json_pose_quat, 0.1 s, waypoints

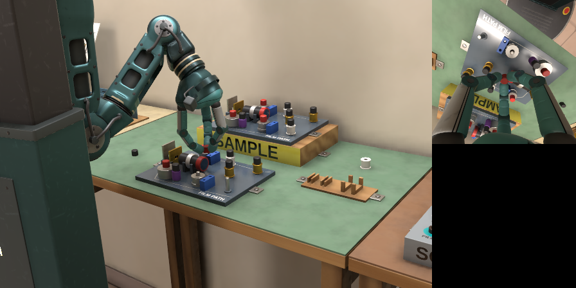R 252 -154 84, 4 -6 -100, 21 98 -5, 11, tips 0 -13 152, 13 7 152, -12 7 152. Base. Camera -693 -660 480, 84 43 -35, 44 -90 -6
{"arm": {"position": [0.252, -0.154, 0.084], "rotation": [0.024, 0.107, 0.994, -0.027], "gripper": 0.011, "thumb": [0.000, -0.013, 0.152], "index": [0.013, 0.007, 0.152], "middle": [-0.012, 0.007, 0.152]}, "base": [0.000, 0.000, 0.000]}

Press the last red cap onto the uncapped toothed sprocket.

{"arm": {"position": [0.253, -0.154, 0.084], "gripper": 0.000, "thumb": [0.000, -0.008, 0.149], "index": [0.005, 0.002, 0.148], "middle": [-0.004, 0.002, 0.148]}, "base": [-0.004, 0.000, 0.000]}
